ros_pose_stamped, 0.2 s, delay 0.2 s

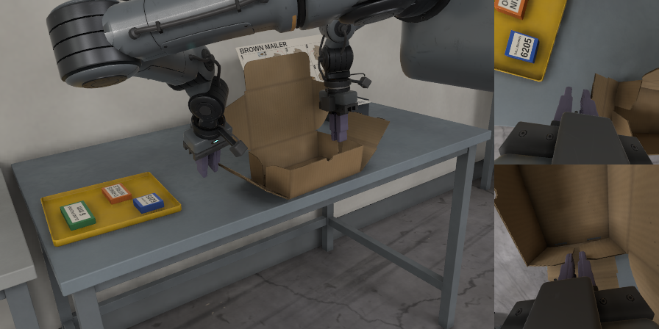R 493 -137 860, -5 0 -100, 100 4 -5, 11. L 500 258 875, 46 -14 -88, 3 -98 17, 18. Base. Camera -378 683 1264, 79 -48 -37, -54 -84 -6
right_pose: {position: {x: 0.4929, y: -0.1365, z: 0.8602}, orientation: {x: -0.692, y: -0.721, z: 0.020, w: 0.018}}
right_gripper: {position: 0.0108}
left_pose: {position: {x: 0.4999, y: 0.2582, z: 0.8751}, orientation: {x: 0.968, y: 0.037, z: 0.234, w: 0.080}}
left_gripper: {position: 0.0184}
base: {forward: 0.0000, left: 0.0000, turn_left: 0.000}

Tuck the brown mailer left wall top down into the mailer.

right_pose: {position: {x: 0.4919, y: -0.1364, z: 0.8520}, orientation: {x: -0.693, y: -0.721, z: -0.012, w: -0.008}}
right_gripper: {position: 0.0000}
left_pose: {position: {x: 0.4992, y: 0.2588, z: 0.8750}, orientation: {x: 0.968, y: 0.037, z: 0.233, w: 0.079}}
base: {forward: 0.0000, left: -0.0002, turn_left: 0.000}
